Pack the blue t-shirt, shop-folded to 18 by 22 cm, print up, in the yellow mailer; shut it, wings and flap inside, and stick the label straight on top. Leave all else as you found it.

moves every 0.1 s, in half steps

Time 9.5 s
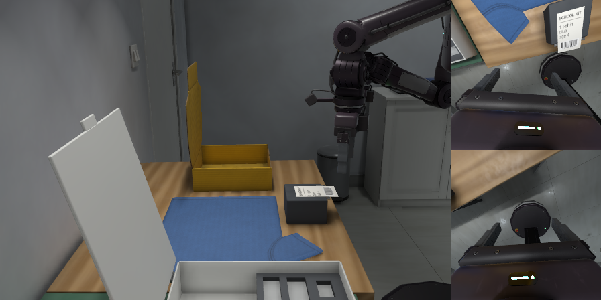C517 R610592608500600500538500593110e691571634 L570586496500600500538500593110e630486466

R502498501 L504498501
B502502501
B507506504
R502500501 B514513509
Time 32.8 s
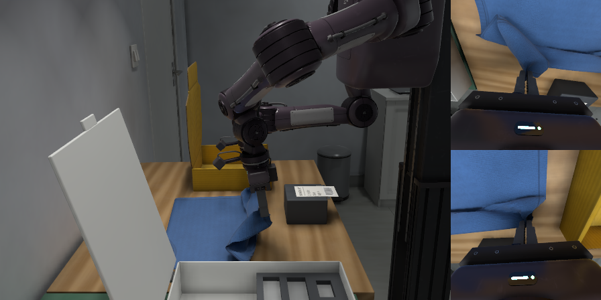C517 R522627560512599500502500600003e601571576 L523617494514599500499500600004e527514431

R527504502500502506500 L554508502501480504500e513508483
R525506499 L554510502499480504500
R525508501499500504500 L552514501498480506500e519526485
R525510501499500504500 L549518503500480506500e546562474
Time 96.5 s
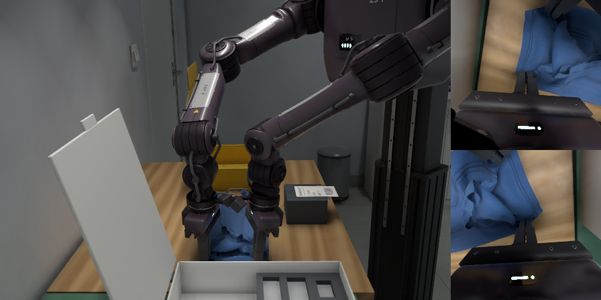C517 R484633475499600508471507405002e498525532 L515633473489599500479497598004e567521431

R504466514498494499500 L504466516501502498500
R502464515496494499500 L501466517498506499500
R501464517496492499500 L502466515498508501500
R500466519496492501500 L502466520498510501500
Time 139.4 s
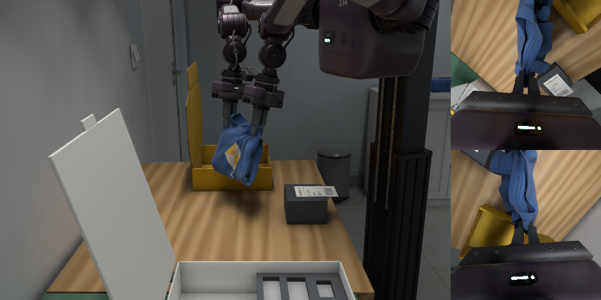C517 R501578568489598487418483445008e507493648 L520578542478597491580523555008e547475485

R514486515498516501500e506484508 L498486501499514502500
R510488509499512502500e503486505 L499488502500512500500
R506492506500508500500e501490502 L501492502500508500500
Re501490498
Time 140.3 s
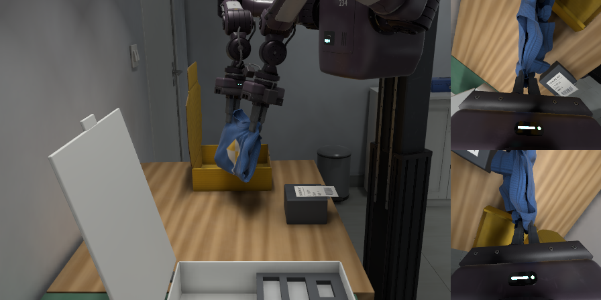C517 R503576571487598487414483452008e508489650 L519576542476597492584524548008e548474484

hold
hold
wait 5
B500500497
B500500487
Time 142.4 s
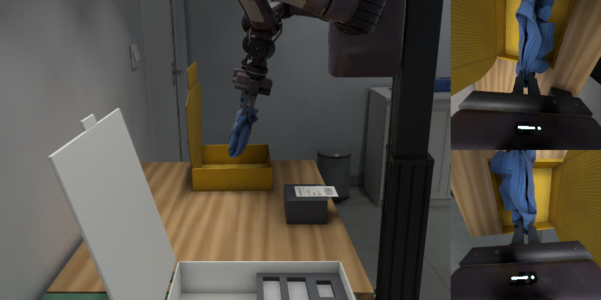C517 R516576627482598495402483503008e559489692 L515576594476597505597524498007e512474528

B500500475
B500500489
hold
hold
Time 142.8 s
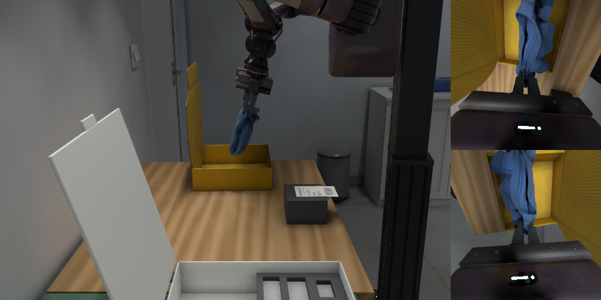C517 R518576630482598496402483506008e565489694 L516576597476597506597524495007e510474532

hold
hold
hold
hold
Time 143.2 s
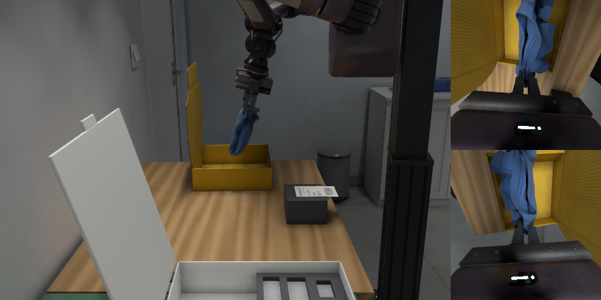C517 R518576630482598496402483506008e565489694 L516576597476597506597524495007e510474532

hold
R496498499 L496498499
R491498501501500502500 L491498501501500502500
R484500504500500506500 L484500504500500506500
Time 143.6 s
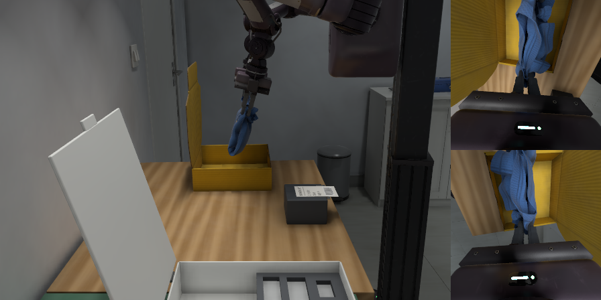C517 R516576630481598496402481505008e565489694 L514576597475597507597526496007e510474532

R479502506500502506500 L479502506500500506500
R474502509500502508500 L474502509500500506500
R468504509500500508500 L470504510501500509500
R466506508501500509500 L466506508501500511500
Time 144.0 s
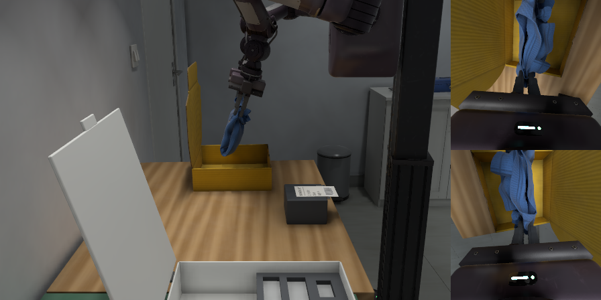C517 R510577632476597496403476505008e565490694 L508577600469595507595531496007e510475534

R466506508501500511500 L466506508501500511500
R465508506501502511500 L467508507501500511500
R464510508501502511500 L465510506501500511500
R463514505501500511500 L463514505501500509500e500506513
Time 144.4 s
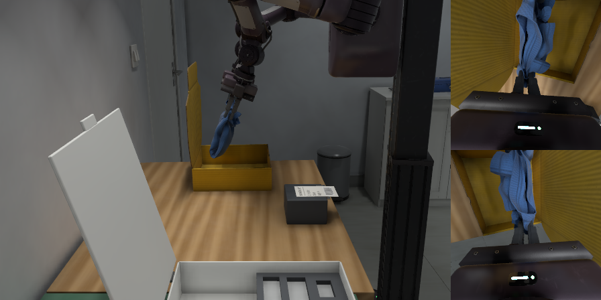C517 R501580634468595497405469506008e564492694 L499580602462592507592538497007e510476536

R460518507501500511500 L461518505501500509500
R459524504499500510500 L459524504501500511500
R461530503499502510500e486516492 L461530503499500510500
R468532503501502511500 L468532503500502508500
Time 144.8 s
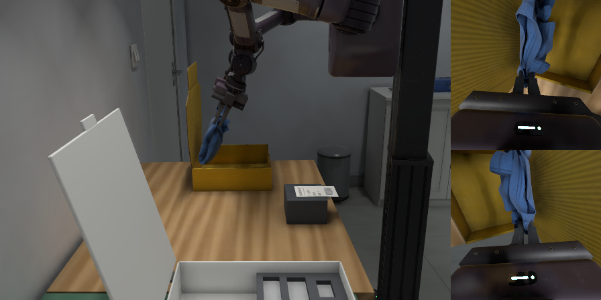C517 R492586636462592497408462506008e562495693 L490586603456590507590544496007e509479539

R477534501501500509500 L476534503501502509500
R485534500500500506500 L485534500502500507500
R492534500 L492534498
R494532498 L496532499501500502500
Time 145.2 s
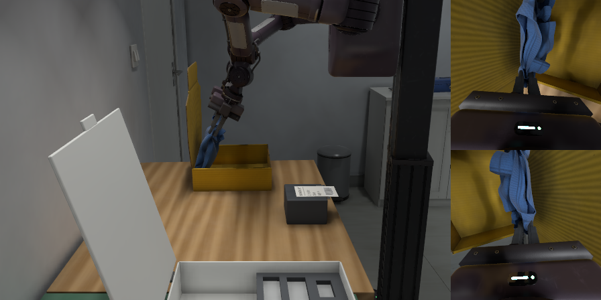C517 R488594636459591497409459506008e561500691 L487594604453588508588547497007e508485541

R497528497499500502500 L496528499
R499520496 L499522498499500502500
R502514499501500502500 L501514496
R502506499 L503506497e501504509
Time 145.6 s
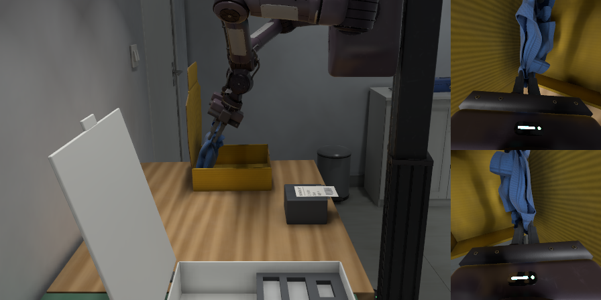C517 R488599636458591497409458505007e560502691 L486599603452587507588548497007e508489543

L502500499
L502498499
hold
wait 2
R505502497 L505502497
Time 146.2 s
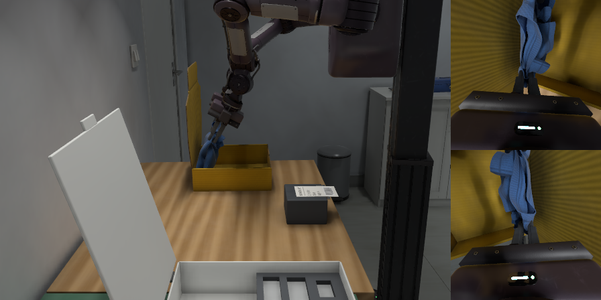C517 R488599636458591497409458505007e560503691 L486599604452587507588548497007e508488544

R509504497e497498497 L509504497
R515508498499500498500 L513508498501500498500
R518510497 L518512497501500496500
R521516498499502496500 L522514496499500496500
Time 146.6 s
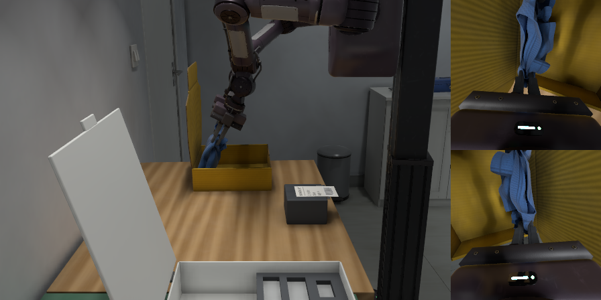C517 R491601636459591497409460506008e561503691 L489602603454588507589546497007e508490544

R524518497500500494500 L524516497499500496500
R524520497500500494500 L526520497499502496500
R526520496502500494500 L528520498500502494500
R528520496502500494500 L528520496500500494500
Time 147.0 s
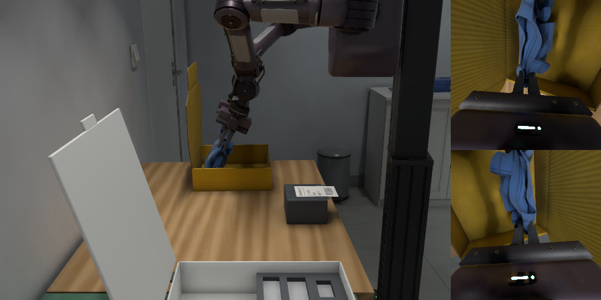C517 R496606635464593497407464505008e561505691 L495606603458591507591542496007e508493545

R530522497500500494500 L528522496498500493500
R530522497500502492500 L530524497499500491500
R530522497500500492500 L530522497500500492500e498514506
R528522496500500492500 L528522496500500492500e502510507
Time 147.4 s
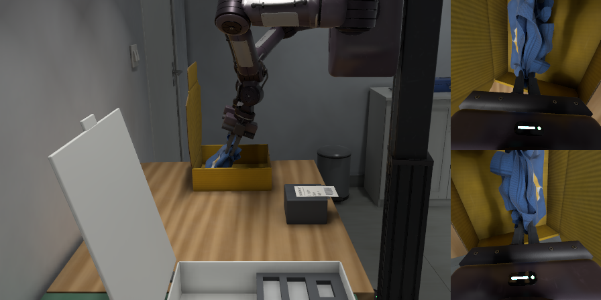C517 R503612635470595497405470505008e561507691 L501612603464593506593536496007e508496546

R528524496500500492500 L526524496499500491500e500516506
R526524497500500492500e492506491 L526524497499500491500e501522504
R526524497499500491500 L528524498499500491500e499530496
R526524497499500489500 L528524496499500491500e498538487
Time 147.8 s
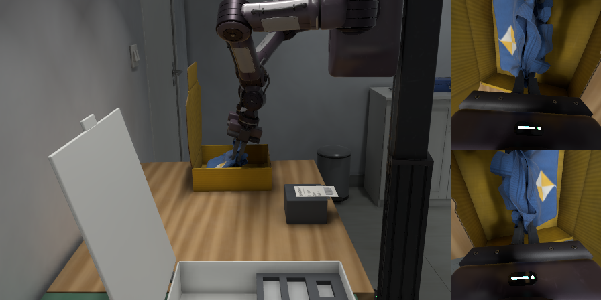C517 R509617635477597497403477505007e560509690 L507617603470595505595530496007e509501546

R526526496501500490500 L526526496499502491500e499534489
R524524497500500492500 L522526496500500492500
R521524498500502492500 L522526496500500492500
R520526498501502490500 L520524496499500489500
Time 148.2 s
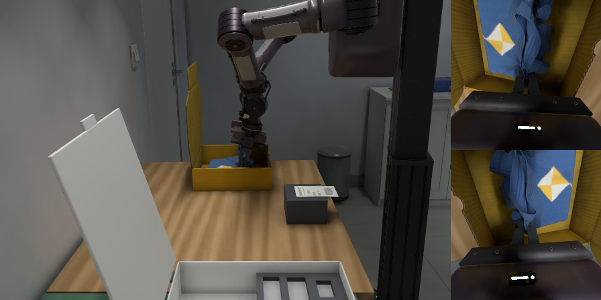C517 R513623635484599497401484506007e560512688 L512624602477597505597523496007e509507545

R518526497501500490500 L517524499499500489500
R513522498501500490500 L513524498500502492500
R511520497499500491500 L511522497500502492500
R507518498500500494500 L505518497500500492500
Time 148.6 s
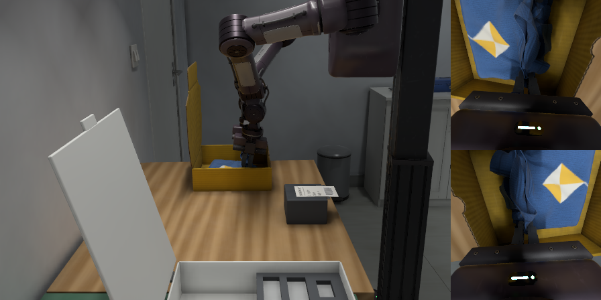C517 R516629635491600497401491506007e558515686 L514629602484599505598517495007e509511545

R501516498501500496500 L501516498
R499514498501500496500 L499514498499500498500
R496510499 L496510499
R496508499 L496506499499500498500e503518497
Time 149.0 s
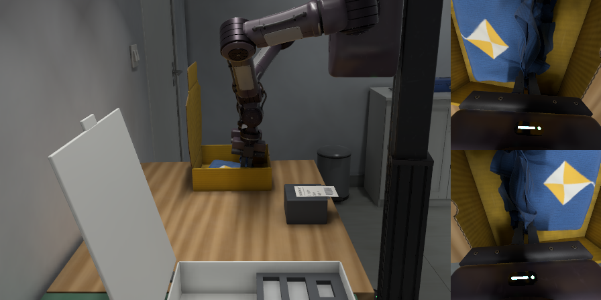C517 R515632635493600497400493505007e556517684 L513632602486599504599514495007e510514545

R498506499 L499504498e502520488
hold
L501500498
hold
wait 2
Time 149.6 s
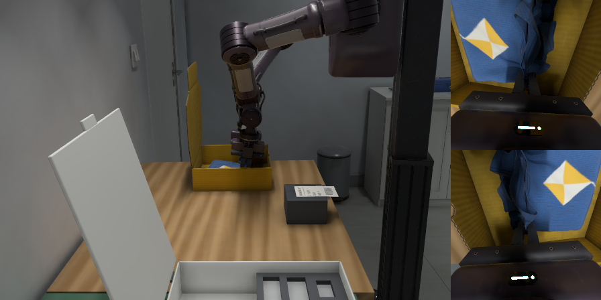C517 R515632635493600497400493505007e556517683 L513632602486599503599514495007e510516543

hold
L500500500
L500502500
hold
L501502498
R501502498 L501502498
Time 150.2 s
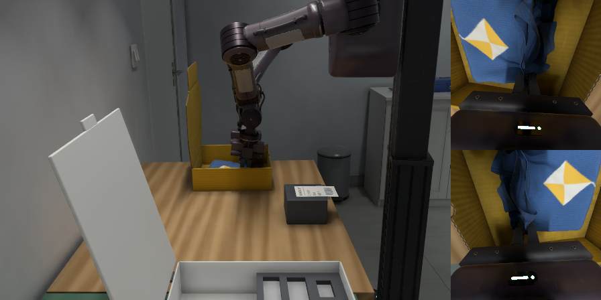C517 R515632635493600497400493505007e556517683 L513633602486599504599514495007e510516543

L501504498
R502500501
R502500501501500498510 L501502498499500502505
R502502501501500498505
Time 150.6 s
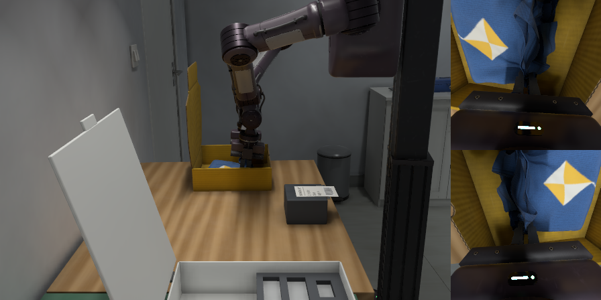C517 R515632634493600497400493505007e556517683 L513634602486599503599514495007e510517544

R502500499502498501510 L503500497500500500510
hold
R502498499500500500500
R502500499 L502498499
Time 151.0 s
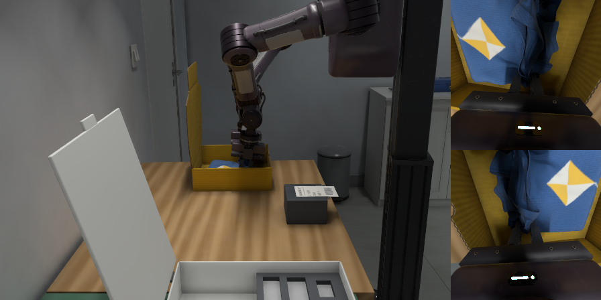C517 R515633635493600498400493504017e556517683 L513634602486599503599514495017e510517544

R501502498500500500504 L502496499500500500504
L502498499
R502500499500500500505 L502502499499500498505
L502504499499500496500
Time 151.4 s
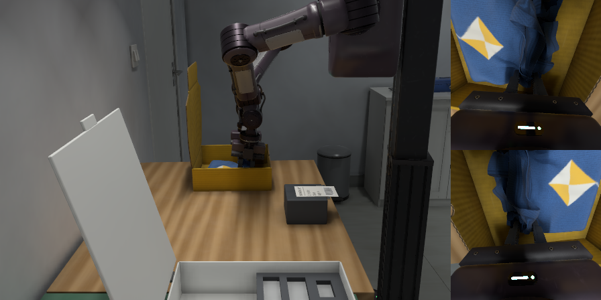C517 R515633635493600498400493504026e556518683 L513634602487599503599513495026e511517544

R502500499500500500505 L502502501501500496505
R502502499 L502502499501500496500
R502502499500500500505 L502502499499500496505
R502500499 L501502498
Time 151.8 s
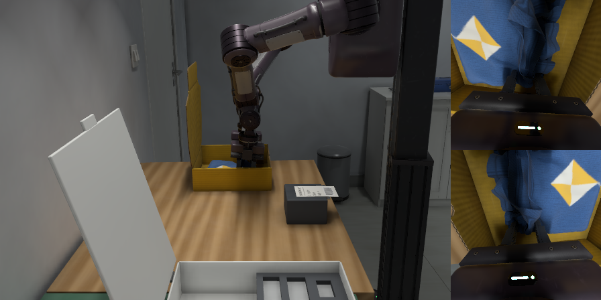C517 R515633635493600498400493504036e556518683 L514635602490599503599510495036e511518544

R502500499502500501505 L502502499501500498505
L503504497501500498500
R503502497500500500504 L503504497501500498505
hold
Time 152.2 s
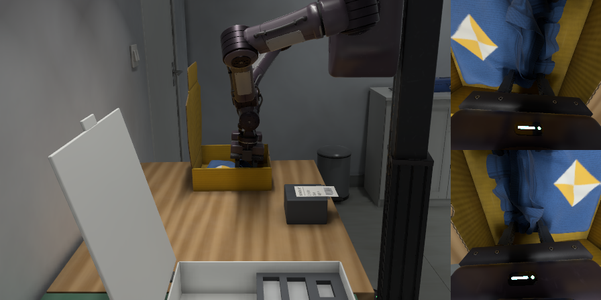C517 R516634634493600498400493504045e556518683 L514635602491600503600509495046e511518543

R504500499500500500505 L501502498501500498504
L502504499499500498500
R502500499500500500505 L502502499499500498505
L502502499
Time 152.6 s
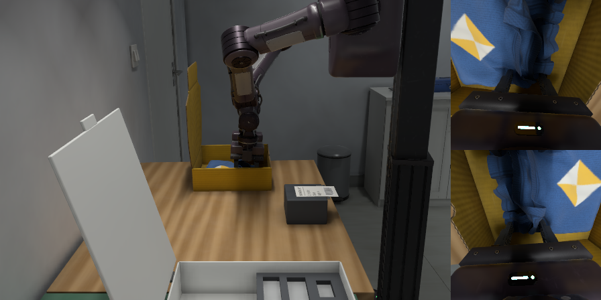C517 R516634634493600498400493504055e556518683 L514635602493600503600507495055e511518544

R502502499501500498505 L501504498501500498505
hold
R501500498501500498505 L501502496501500498505
R502500499
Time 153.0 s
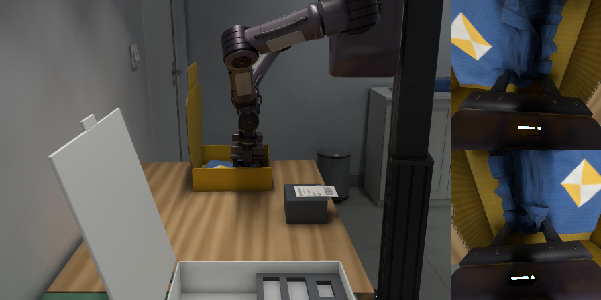C517 R516634635494600498400494504065e556519682 L514636602494600503600506495064e511518543

hold
hold
R501500498
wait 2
R502502499500500500504 L503504497500500500504
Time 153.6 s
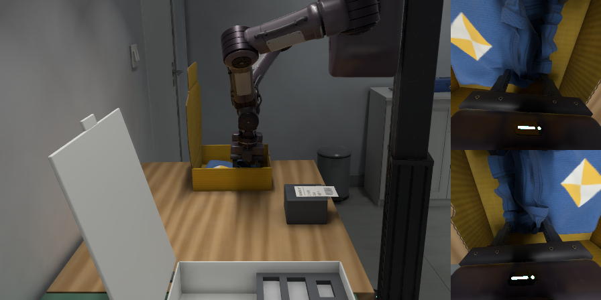C517 R516634634494600498400495504065e556519682 L514636602494600503600506495064e511518543

R505502497500500500507 L505504497500500500508
R507500498 L507502498
R507500498500500500511 L507502496499500498512
R506500500 L505502497
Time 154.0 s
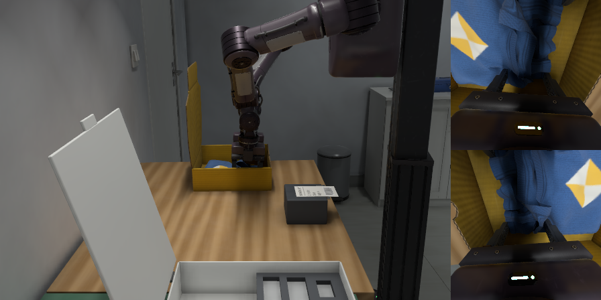C517 R517635634494600498400494504076e556519683 L515636602494600503600506495076e511519543

R504500499500500500504 L505502497500500500504
R504500499 L507502496
R504500499 L507502496
hold
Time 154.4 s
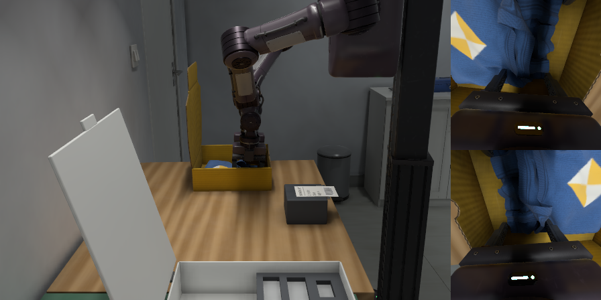C517 R518635634494600498400494504080e557519683 L516636602493600503600507495081e511519543

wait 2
R502498499
R502490499 L503494497
R502480499 L503482497
R501468498 L502468499
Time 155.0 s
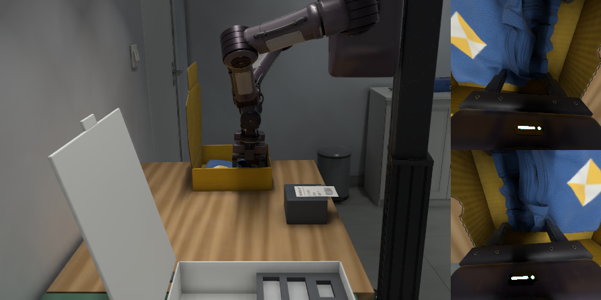C517 R518633635494600498400494504080e557518684 L516634602494600503600507495080e510518543

R501456498 L502456499
R502448499 L501446498
R502444501500502500500 L502442494e490464486
R499440504 L500440492e490458486
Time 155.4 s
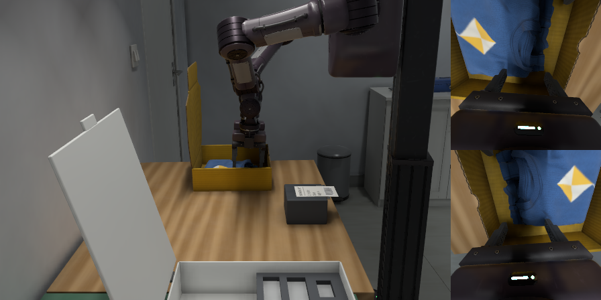C517 R518622635494600498400494505080e559512687 L516623602494600503600506495080e508511540

R501442509499500502500 L500442487
R501442511 L500442485
R500442513499500502495e512464516 L501442484502500501495
R500444515 L500444479501500502500
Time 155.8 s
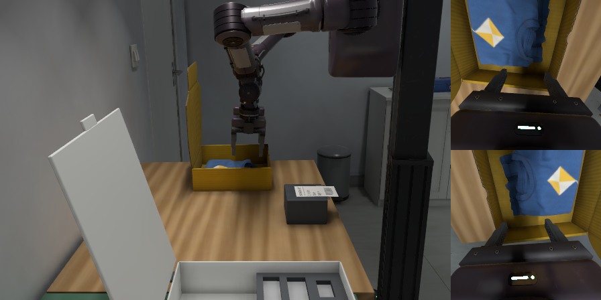C517 R518609637492600497400493505080e562505692 L516610599493600503600507495080e506503534

R497446516497500503491 L496444478503500505491
R496446520496500505500 L494446477503500505500
R495448524498500506496 L492448477503500505487
R495454522498500506500 L491452474503500505500e500466465
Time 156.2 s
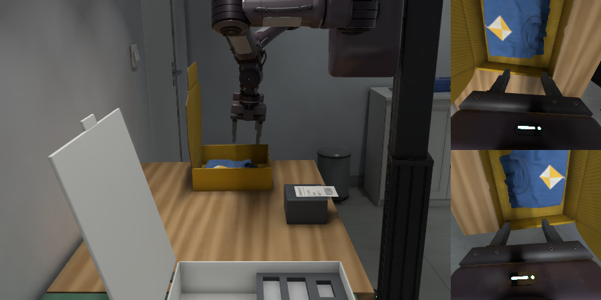C517 R517597642489599495401489505067e569499697 L514598594490599505599511495066e506496527

R494460521498500506500 L491458476503500505500e502468467
R495468517499500504500 L493470481
R497480510 L496480486501500502500
R499490504 L499488491
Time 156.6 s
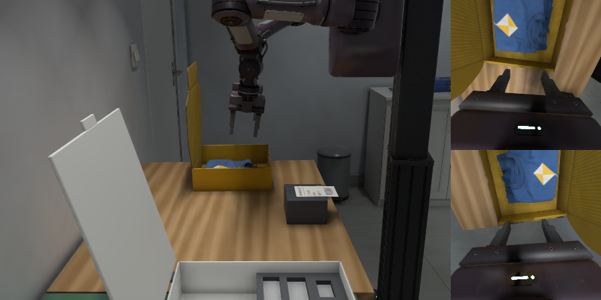C517 R516590646486599494401487505067e573496700 L512591590487599507599514496066e506490521

R499496502500500500497 L501496496
hold
hold
hold
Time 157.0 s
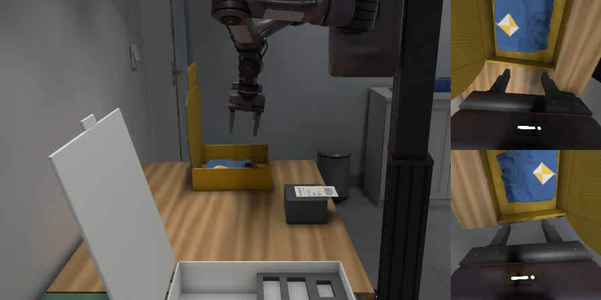C517 R515590647486599494401487505064e574496700 L512590590487599507599514496066e506490520

hold
hold
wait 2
L501492496502500499497
L500484494504500499500
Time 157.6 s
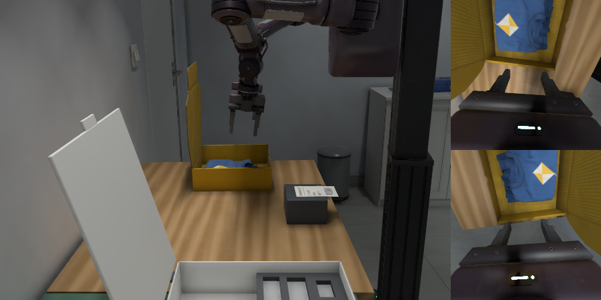C517 R515590647486599494401487505064e574496700 L512590590487599508599513496066e506490520

L498476493507500498500
L499468491509500497500
L495458490513502498500
L493454489515502498495
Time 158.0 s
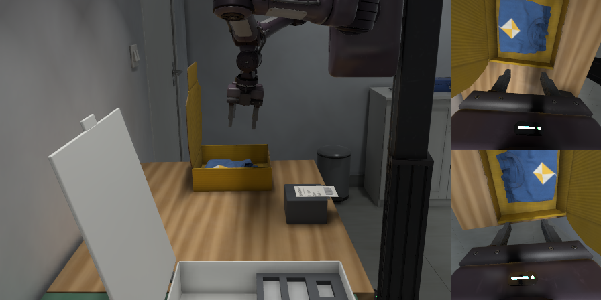C517 R515590647486599494401487505064e574496700 L511583589489598515599512496063e508488510

L488450490516500496500
L486446490516500495497e522484436
L485446489518502495500e526488435
L481444492520502496497e529492440
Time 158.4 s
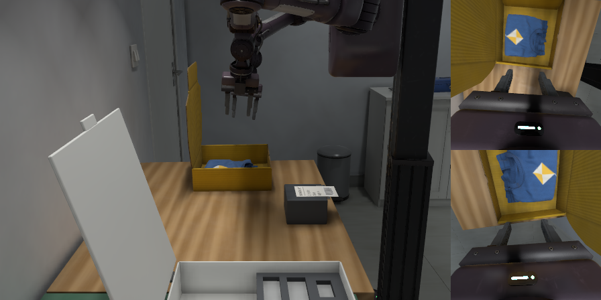C517 R515590647486599494401487505064e574496700 L508571587492596528600509497055e513485496

L480444492520502496500
L477446493518502495497
R502498499 L476448495518502495500
L476450495518500495500
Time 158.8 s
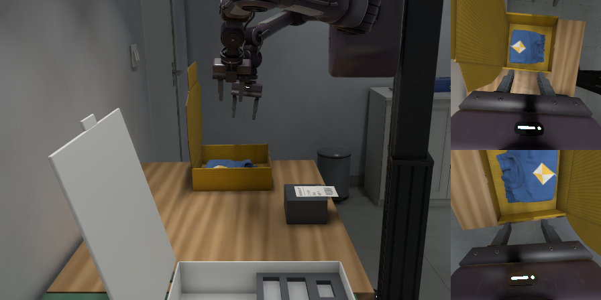C517 R515590646486599494401487505064e574496700 L503560585496591542600506496049e520484484

L470448495518500497500
L466446496518502497496
L461444497518502497500
L455444497518500497500
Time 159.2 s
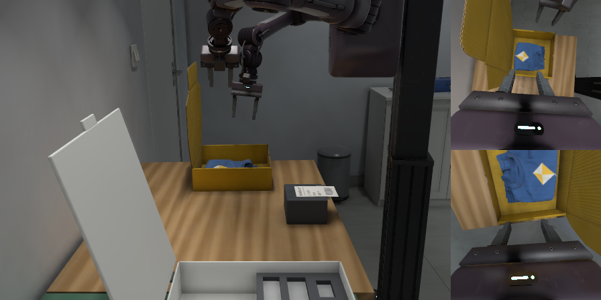C517 R515590646486599494401487505064e574496700 L495548584499584554600504496045e524485477

L453448498516500496500e506492495
L452452500516502496496
L453460502516502496500
L453468502516500495500
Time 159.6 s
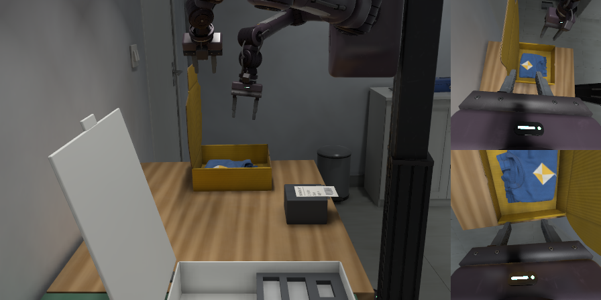C517 R515590646486599494401487505064e574496700 L483537584502577564600502496041e525484476

L457478504516500496500
L460492507513500498494
L463512520
L467528532502500501497
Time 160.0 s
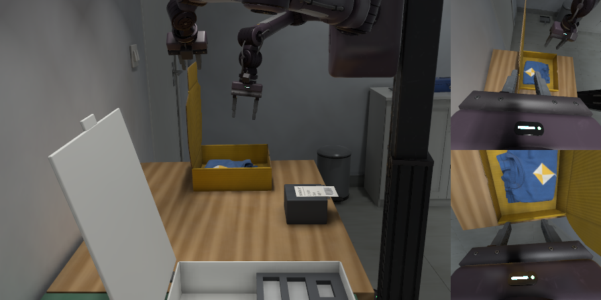C517 R515590646486599494401487505064e574496700 L474536586504571571600499496035e523486479

L483534537
L494530534
L502524528
L506520521
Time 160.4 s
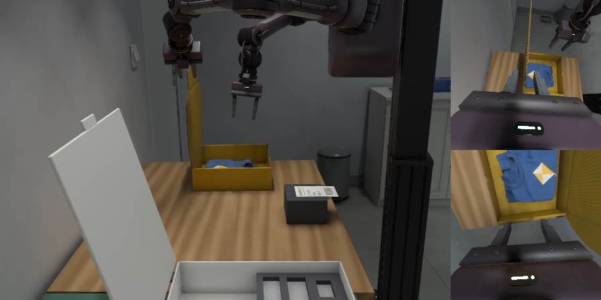C517 R515590646486599494401487505064e574496700 L471543594504571571600499495032e518488485

L504516514
L503512511500500500497e491498516
L502504507
hold
